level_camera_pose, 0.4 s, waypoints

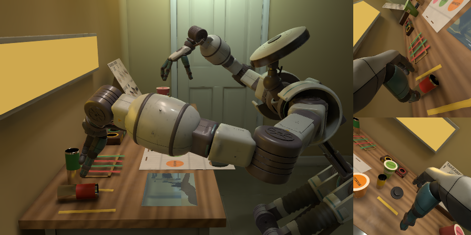R 3 249 1838, 0 100 0, -98 0 -17, 119, tips 21 -14 152, 30 130 154, 6 130 155. L -283 400 977, -41 91 -7, 19 1 -98, 68, tips 21 -14 153, 34 -102 155, 9 -103 155. Base. Camera 1359, 0 25 97, 100 1 0
R501562710500600500402500483119t500500500i500500500m500500500 L429600494459591493519501402068t500500500i500500500m500500500 B500500500

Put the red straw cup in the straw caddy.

L429606493458591494514500401068t500498500i500501500m500501500
